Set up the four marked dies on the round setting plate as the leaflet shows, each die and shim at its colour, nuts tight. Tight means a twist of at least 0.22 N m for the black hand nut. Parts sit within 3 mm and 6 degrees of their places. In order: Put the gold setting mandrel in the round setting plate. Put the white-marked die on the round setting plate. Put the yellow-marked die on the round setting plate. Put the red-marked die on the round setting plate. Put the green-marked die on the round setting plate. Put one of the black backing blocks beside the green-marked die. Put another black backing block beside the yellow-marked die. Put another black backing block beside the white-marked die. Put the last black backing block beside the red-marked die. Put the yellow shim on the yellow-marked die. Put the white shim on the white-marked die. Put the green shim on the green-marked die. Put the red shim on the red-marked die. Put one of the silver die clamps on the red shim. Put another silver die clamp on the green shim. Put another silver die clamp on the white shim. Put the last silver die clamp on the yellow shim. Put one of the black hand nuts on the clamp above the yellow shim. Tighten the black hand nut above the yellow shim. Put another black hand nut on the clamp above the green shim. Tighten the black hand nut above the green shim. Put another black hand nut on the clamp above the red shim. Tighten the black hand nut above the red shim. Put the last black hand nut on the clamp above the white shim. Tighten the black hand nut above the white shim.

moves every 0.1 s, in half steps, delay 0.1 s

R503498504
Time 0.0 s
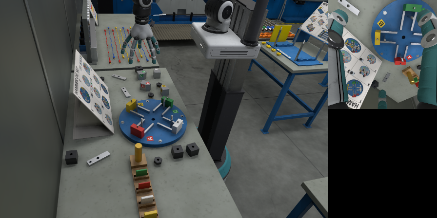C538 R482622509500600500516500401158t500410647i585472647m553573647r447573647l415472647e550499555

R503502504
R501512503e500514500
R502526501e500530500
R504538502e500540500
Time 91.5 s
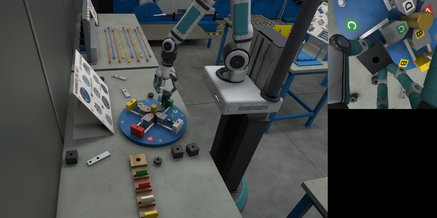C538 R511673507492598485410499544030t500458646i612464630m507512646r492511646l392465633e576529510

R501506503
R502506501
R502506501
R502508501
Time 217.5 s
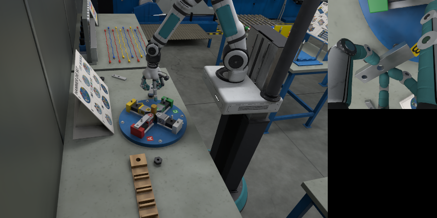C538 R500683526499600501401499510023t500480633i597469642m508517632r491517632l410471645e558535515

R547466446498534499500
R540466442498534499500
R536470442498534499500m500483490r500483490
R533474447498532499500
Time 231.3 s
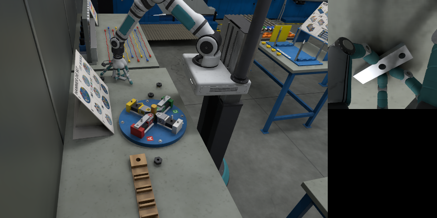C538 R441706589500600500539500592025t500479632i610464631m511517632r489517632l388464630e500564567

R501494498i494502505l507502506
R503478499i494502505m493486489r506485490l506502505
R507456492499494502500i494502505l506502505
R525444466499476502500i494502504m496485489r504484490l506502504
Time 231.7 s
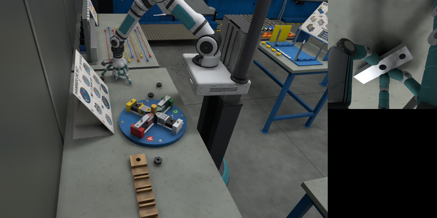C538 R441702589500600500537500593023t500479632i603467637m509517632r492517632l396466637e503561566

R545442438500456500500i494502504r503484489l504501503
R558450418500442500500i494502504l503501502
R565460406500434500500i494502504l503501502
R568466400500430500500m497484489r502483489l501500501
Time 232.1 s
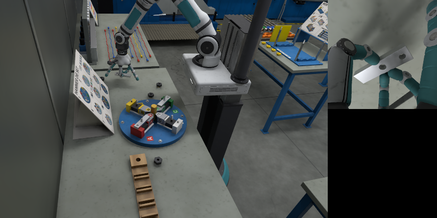C538 R453691572499600500497500600023t500479632i596469642m508517632r492517632l401468641e513548557

R567466402500428500500i498501501l501500501
R567466402499430497500
R567468402499430497500m498484489r501483489l499500499
R570468401498430499500i499500500l499500499
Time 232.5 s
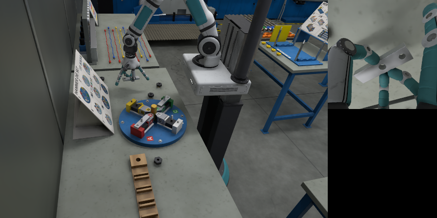C538 R467685551500600501447499585023t500479633i594470643m508517632r492517632l402468642e525538546

R570466401498430499500
R569466403498428499500i498501501m499484490r500483490
R567468402498428499500i497501501
R567468402498430499500
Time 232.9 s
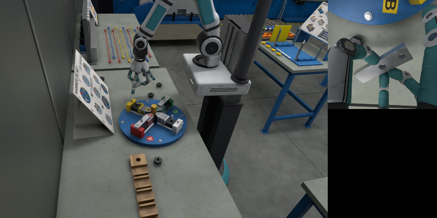C538 R482678530499600501411499545023t500479633i591471644m508517632r492517632l405469643e540531538

R569466403498430499500
R569466403498430499500m500484489r499483490
R567466402499430497500
R567466402499428497500i499500500m501483490r498483490
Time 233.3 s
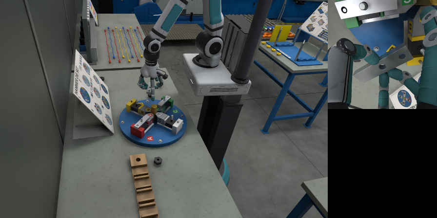C538 R498671508499600501400499494023t500479633i590471645m508517632r492517632l405469643e554528535

R566466404496428498500
R566466404496430498500
R567468402499430497500t500518486m502483490r497483491
R566476399499430497500
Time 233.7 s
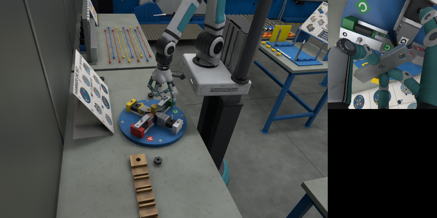C538 R512665487499600501417500444023t500479633i589471645m509517632r491517632l405469643e562527536

R563492405496432498500
R550528425496446498500
R535558448498462499500m503483490r496483491
R517560473499480497500
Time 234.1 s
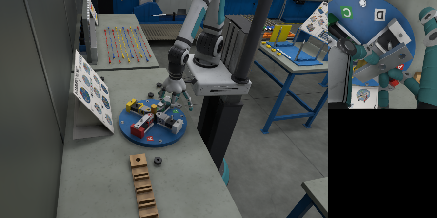C538 R524670471499600500447500415023t500479633i589471645m509517632r491516632l405469643e558529526

R506544489
R500522500498500499500
Rt500519485m503484491r496483492
hold
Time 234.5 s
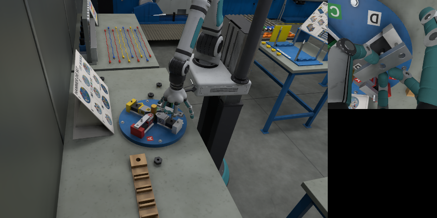C538 R525676470500600500450500414023t500478633i589471645m509516632r490516632l405469643e555530520

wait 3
R499498502
Rt500519484m504484491r496483491
hold
R501498503
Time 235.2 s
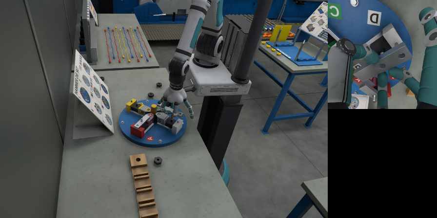C538 R524676469500600500449500414024t500478634i589471645m510516632r489516633l405469643e555530520

hold
hold
Ri514496492l494498496
Ri515495491
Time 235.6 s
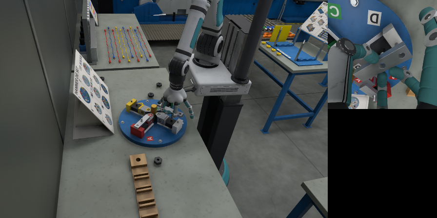C538 R525677470500600500449500414024t500478634i591470643m511516632r488515633l404469643e555530520

Ri515495491l494498496
Ri512496491l494498496
Ri509497492l494498496
Rl495498496
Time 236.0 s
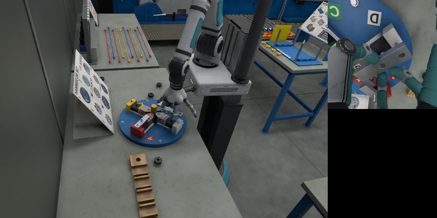C538 R525677470500600500449500414024t500478634i609465632m511516632r488515633l398467638e555530520

Rl495498495
Rl495498495
hold
hold
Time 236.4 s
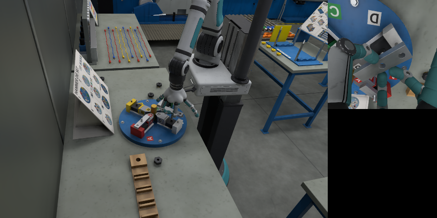C538 R525677470500600500449500414024t500478634i610464630m511516632r488515633l392465633e555530520

R499500502499500502500
R496502500497498505500
R494504499496498507500
R496506498496498507500
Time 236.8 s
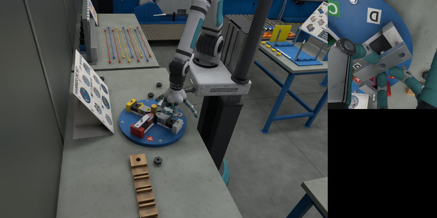C538 R523677469497600498450497413024t500478634i610464630m511516632r488515633l391464632e555531519

R498506499497500505500
R499508502
R501508503
R501508503
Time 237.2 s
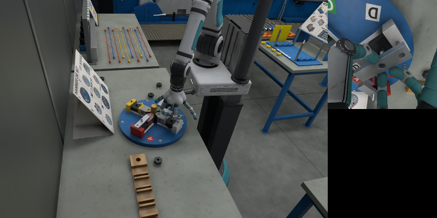C538 R523680469495600497450495413024t500478634i610464630m511516632r488515633l391464632e554531518

R502508501
R502508501
R501508503
R501510503
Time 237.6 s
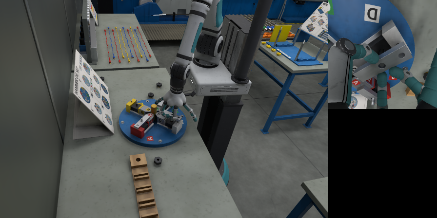C538 R523682469495600497450495413024t500478634i610464630m511516632r488515633l391464632e553532516

R501510503
R499508502
R499508502
R501508503
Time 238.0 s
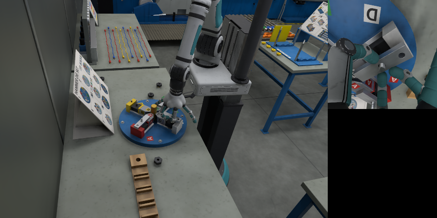C538 R523685469495600497450495413024t500478634i610464630m511516632r488515633l391464632e551533513

R501508503
R501508503
R502504501
hold
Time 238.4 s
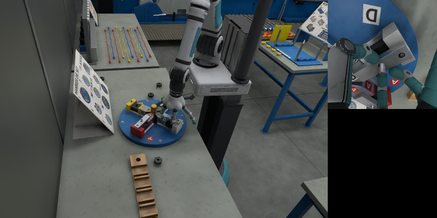C538 R523687469495600497450495413025t500478634i610464630m511516632r488515633l391464632e550534511

R501498503
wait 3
R501500503t500512491i501500499m499492495r501491495l498500498
Rt500502498i501500500m500498499r500498499l500500499
R501498503t500499500i501500500m500501500r499500500l500500501
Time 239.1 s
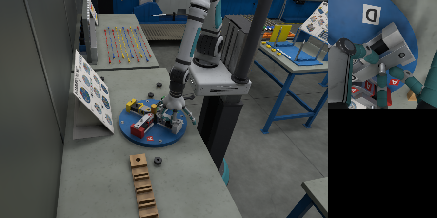C538 R523687469495600497450495413025t500478634i611464630m511516632r488516633l391464631e550534511

Ri499500500m501501500r499501500l501500501
Rt500499500l501500501
Rt500499500m501501500r499501500
Rt500496500m503503500r497504500
Rt500495499i502499499m504505500r496506499l498499498
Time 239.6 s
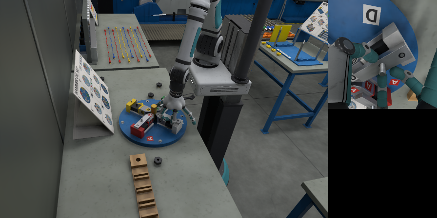C538 R523687469495600497450495413029t500475634i608465632m512517632r487517633l391464632e550534511

Rt500497499i501500500l497499498
Rt500500499i503499499r498502500l497499498
Ri503499499
Rl499500499
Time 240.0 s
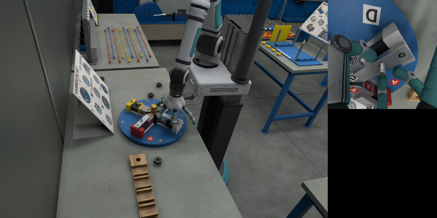C538 R523687469495600497450495413039t500472633i611464630m516522632r484522633l388463630e550534511

hold
hold
R499478502t500499500i501500499r500501500
R494454506500504500500
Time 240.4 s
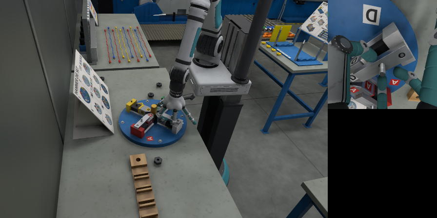C538 R523686469495600497450495413038t500473633i611464631m516522632r484522633l389464631e551533513

R474438527498518499500
R449436548498536499500i502499498l497499497
R427446563499550497500
R415456572499560497500
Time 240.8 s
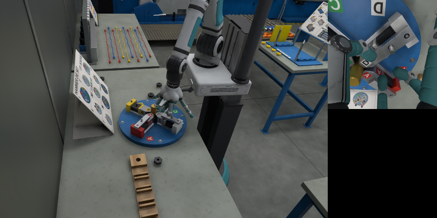C538 R515674475495600497435494424040t500472633i611464631m516522632r484523633l389464631e555529527

R411460577499564497500
R410462578499564497500
R409462580499564497500
R409462580501564498500
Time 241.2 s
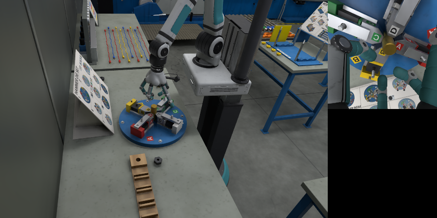C538 R496665491497600497408496462040t500472633i613463629m516522632r484523633l388464630e555528533

R410462578501564498500
R410462578501564498500
R409462580501564498500
R409462580501564498500
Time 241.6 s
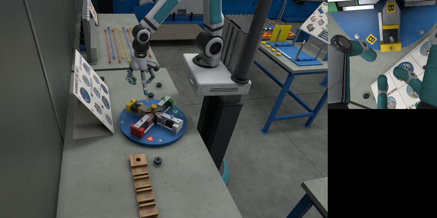C538 R476657508498600497400498509040t500472633i613463629m516522632r484523633l388463630e550529536

R409462580501564498500
R410462578502564501500
R410462578502562501500
R411460579501562498500
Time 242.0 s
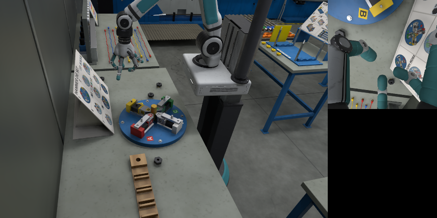C538 R456649524498600498416500554040t500472633i613463629m516522632r484523633l388463630e540531538

R411462579501564498500
R411462579501564498500
R411462579503562499500
R412462578502562501500
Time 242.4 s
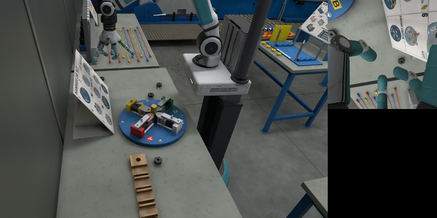C538 R436640541500600499450501587040t500472633i613463629m516522632r484523633l388463630e527537542

R411464577502558501500
R409466576502550501500
R408476573500538500500
R408488569500526500500
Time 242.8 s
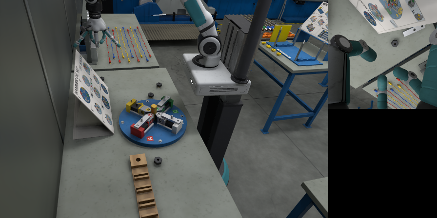C538 R415633557500600499489501599040t500472633i613463629m516522632r484523633l388463630e511547548

R417522560502514501500
R430560549
R451594532
R472612519
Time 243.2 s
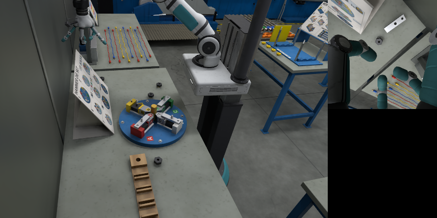C538 R398641569501600500499500600040t500472633i613463629m516522632r484523633l388463630e496565554

R485620510
R490622506
R494624503
R497622501i501500499
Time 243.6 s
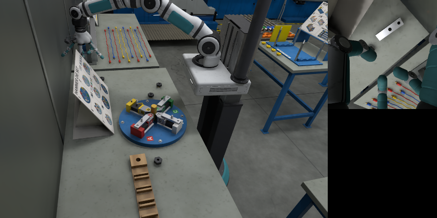C538 R394668571501600500499500600040t500472633i612463630m516522632r484523633l388463630e489577555

R500614500
R500602500i504499496
R500578500i506498494
R501552498i507498493
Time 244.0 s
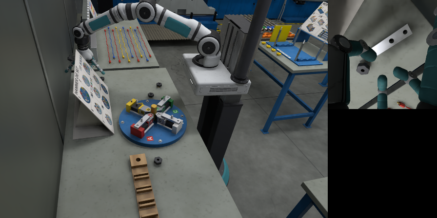C538 R394692572500600500498500600040t500472633i610464632m516522632r484523633l388463630e485588556

R501524498
R501506498
hold
R498496499i506499493
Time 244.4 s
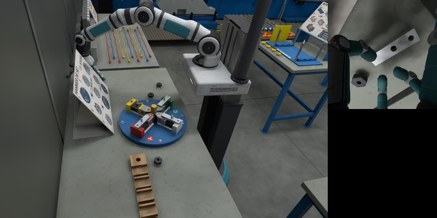C538 R394697572500600500498500600040t500472633i611464631m516522632r484523633l388463630e484589556

R498498499
R501508498
R503520499
R504526500
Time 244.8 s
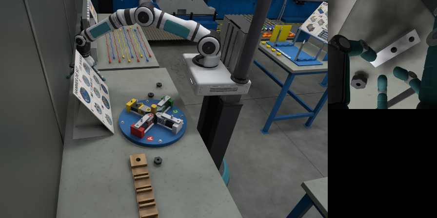C538 R394700571499600500498500600040t500472633i611464631m516522632r484523633l388463630e484591556

R504526500
R503522499501502498500i506498493
R503516499i506498493
R503510499i506498492
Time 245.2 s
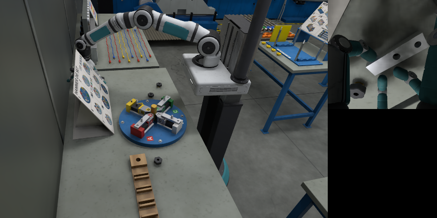C538 R394705571500600500499500600040t500472633i612464630m516522632r484523633l388463630e483594556

Ri506498492
Ri506498492
Ri507498491
Rt500502500i504499495m500499501r501498500l499500499
Rt500505500i501499498m497496501r503496500
Rt500505500i500500499m497496500r503496500
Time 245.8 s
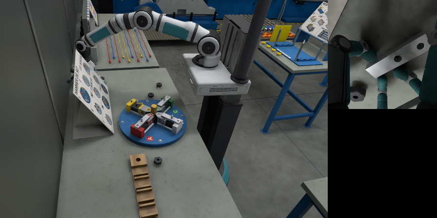C538 R394706571500600500499500600036t500474633i612464630m515521633r485521633l389464631e483595556

Rt500505500m497496500r503496500
Rt500504500m497495500r503495500
Rt500504500m497496500r503495500
Rt500502498m498498498r502498498
Rt500509493i501499499m495493493r505493493l501500501
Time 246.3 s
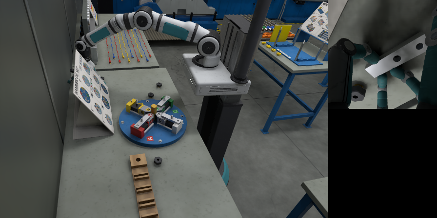C538 R394705572500600500499500600027t500478634i609465633m512517634r488517634l389464631e483595556

Rt500515487i499500501m492488488r508488488l504501503
Rt500516487i496501503m492486488r508487488l506502505
R502494501t500517488i495502504m493485489r507485489l506502505
R502476501i494502504l506502505
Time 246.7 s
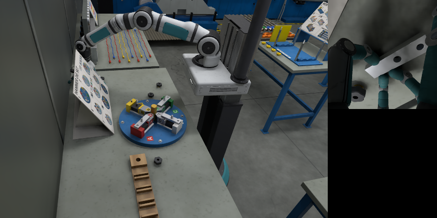C538 R394706571500600500499500600024t500479632i606466635m509517632r491517631l394465635e483595556

R502454501i494502504r504485490l506502505
R502426501t500517486i494502504m496485489
R503404499i493502504
R503392499i493502504m497484489r503485490
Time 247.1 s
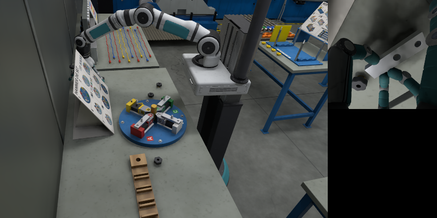C538 R394694572500600500499500600023t500479633i599468640m508517632r492517631l400467640e486586556

R505390498
R506390497i495502502m498484490r502484491
R506390497
R509390496i497501502
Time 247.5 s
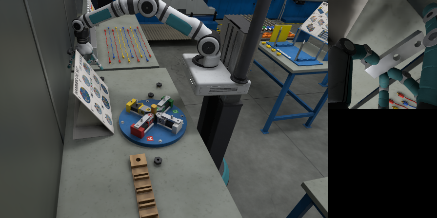C538 R395671571500600500499500600023t500479633i591470644m508517632r492517632l400468640e491574555

R513390493m499483489r501484490
R516392491
R523394487
R536404479i500500499m500483489r500484490
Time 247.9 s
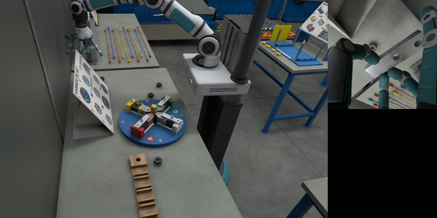C538 R398648570500600500499500600023t500479633i590471645m508516632r492517632l400468640e497563553

R551418469
R568450455m501483490r499484491
R582480442500502500500i499500500
R587498436500508500500
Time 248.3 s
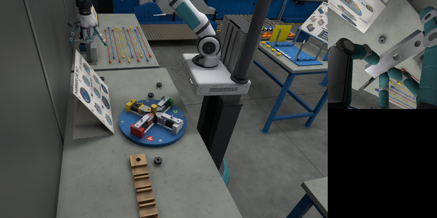C538 R410634562500600500499500600023t500479633i590471645m508516632r492517632l400468640e511548548

R585502432498512499500i500500501m502483490r498484491
R581504430498514499500
R580506427500516500500t500518485m503483490r497483491
R580506427500516500500
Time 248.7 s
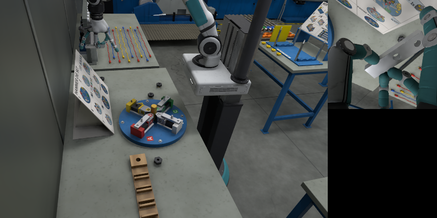C538 R428635547500600500508500600023t500479633i590471645m509516632r491516632l400468640e526537543

R580504427498516499500
R579504429498518499500i500500499r496484492
R578504428498518499500
R578506428498518499500m504483490
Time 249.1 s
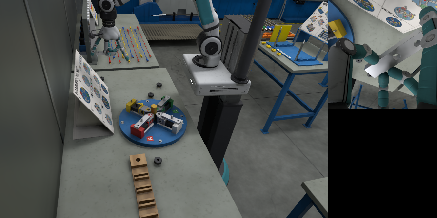C538 R445637531500600500522500598023t500478633i589471645m509516632r491516632l400468640e539531539

R578506428500518500500
R579506429500516500500
R579508429498516499500
R577518430498518499500t500519484i500500501m503483491r496484492
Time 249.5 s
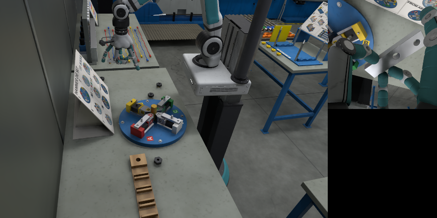C538 R462639515500600501534500594024t500478633i589471645m510516633r490516633l400468640e551528537

R573530433498516499500
R570544438498514499500
R565558444498514499500
R552574455500512500500
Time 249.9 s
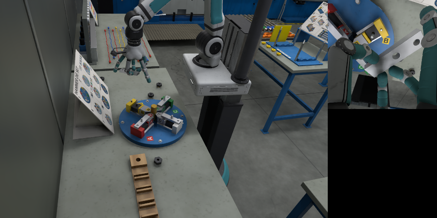C538 R478648500500600500545500589024t500478633i590471645m511515633r488515633l400468640e554528535

R539586466500508500500
R525592479498506499500
R515590490
R506572497
